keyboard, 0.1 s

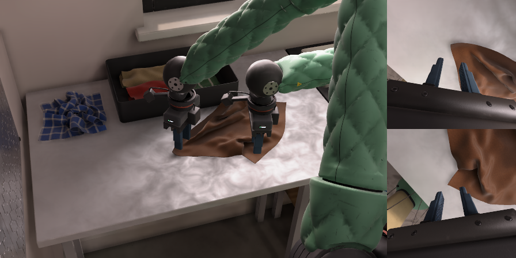R 165 876 945, 0 100 0, 0 0 100, 33. L -29 876 960, 0 100 0, 46 0 89, 33. Camera 943, 0 66 75, 100 0 0

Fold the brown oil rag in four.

R> f3 L> a3 f3 w2 e3
